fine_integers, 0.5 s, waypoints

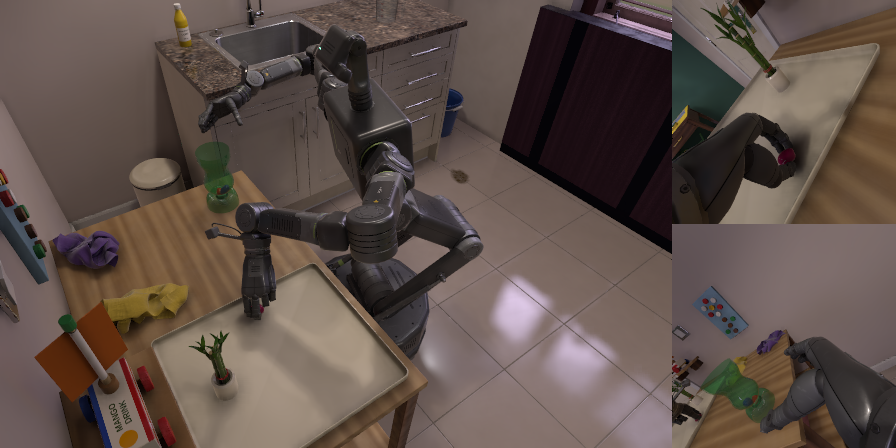R 432 -262 153, 17 95 -27, 98 -17 3, 96, tips 15 -12 123, 21 104 125, 4 107 125, -13 107 122, -28 103 103. L 467 386 20, 2 5 -100, -26 -96 -5, 18, tips 15 -30 124, 23 -63 125, 6 -64 125, -10 -42 56, -22 -42 51. Base. Camera 499 1083 921, -23 -69 -68, -95 32 0
43193,-26178,15254,-15464,-13269,-11979,9600,1470,-1211,12291,2057,10436,12466,411,10678,12498,-1267,10708,12165,-2791,10287,10309,46684,38563,2040,-30648,4025,-150,1833,1520,-3045,12421,2341,-6313,12548,647,-6443,12482,-1024,-4193,5627,-2185,-4202,5131,0,0,0

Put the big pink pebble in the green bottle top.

43207,-26219,15238,-15471,-13259,-11963,9600,1474,-1225,12287,2054,10599,12479,416,10682,12493,-1258,10649,12170,-2825,10454,10296,47148,27720,12930,-30435,6063,-28,332,1614,-4037,12176,2294,-5895,12449,627,-5881,12249,-1051,-4216,5606,-2119,-4122,5195,-1,-5,-2
